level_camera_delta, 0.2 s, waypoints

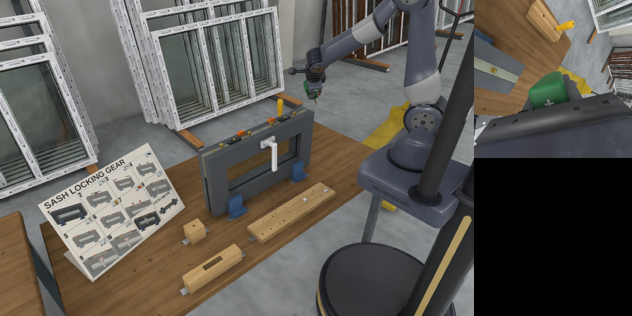R 278 535 1233, 8 78 63, -7 -62 78, 42. Base. Camera 1629, -3 57 82, 100 6 0

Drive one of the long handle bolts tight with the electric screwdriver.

R521487461508488489490
